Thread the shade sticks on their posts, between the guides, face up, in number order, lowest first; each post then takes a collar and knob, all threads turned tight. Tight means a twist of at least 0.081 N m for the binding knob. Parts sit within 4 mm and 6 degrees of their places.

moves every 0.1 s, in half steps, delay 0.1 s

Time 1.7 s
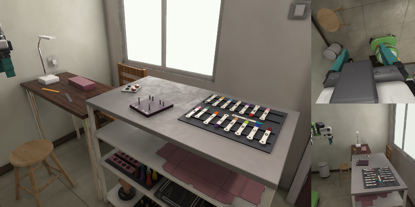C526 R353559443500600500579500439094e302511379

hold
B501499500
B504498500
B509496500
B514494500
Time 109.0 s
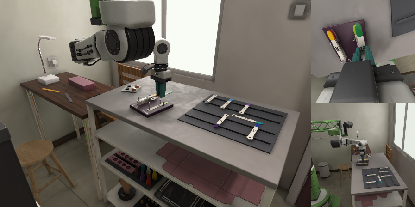C526 R506598473501600500566500425015e425541465

R484514505
R494510502
R500506500
hold
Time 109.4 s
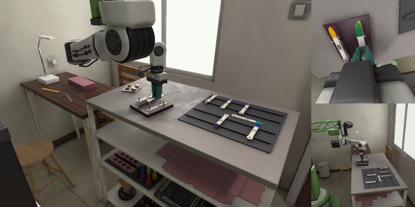C526 R503601474500600500565500424015e421541461

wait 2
R500502500
R500504500
R500508500
R500510500
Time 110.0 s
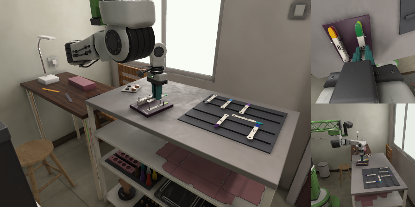C526 R503602474500600500565500424015e422542461

R500512500
R500512500
R500510500
R500510500
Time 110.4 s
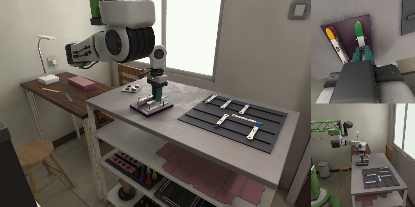C526 R503604474500600500565500424015e422543461

R500510500
R500512500
R500512500
R500512500
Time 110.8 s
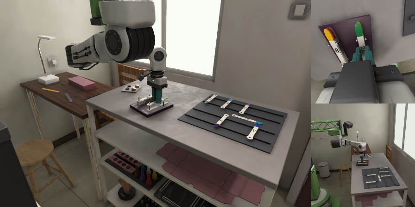C526 R503607474500600500565500424015e422545460

R500510500
R500510500
R500510500
R500510500
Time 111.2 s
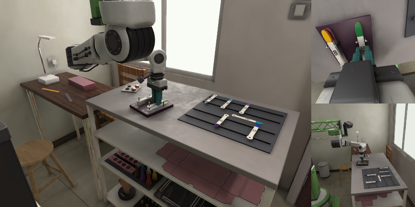C526 R503609475500600500565500424015e422546460

R500512500
R500512498
R500510498
R500506500
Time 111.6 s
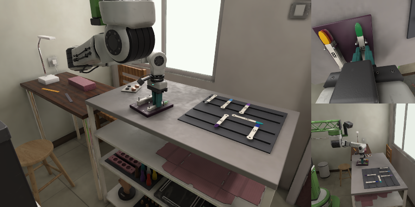C526 R503612474500600500565500424015e422548459

hold
hold
R500500500500500500510
R500500500500500500509
hold
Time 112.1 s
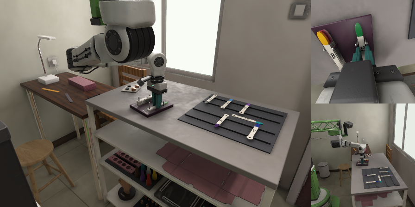C526 R503613474500600500565500424015e422548459

hold
hold
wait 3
R500486500
R502468500
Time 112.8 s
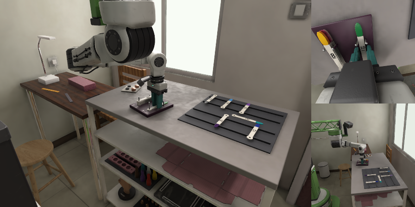C526 R503613474500600500565500424024e422548459

R508448497500504500500
R520438493500508500500e512464525
R549444486500520500500e539466547
R579460478500532500500
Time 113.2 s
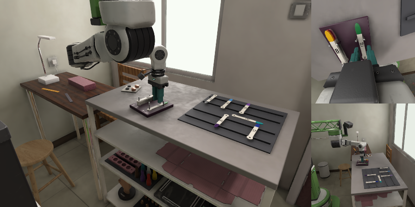C526 R505603474500600500563500423024e423543462

R596478471500538500500
R600490469500540500500
R602498471500540500500
R604500471500540500500e612496550
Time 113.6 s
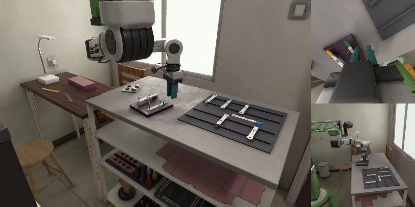C526 R523597468500600500541500409024e441541476

R602500471500542498500
R602500471500542498500
R602500471500540500500
R602500471500540500500
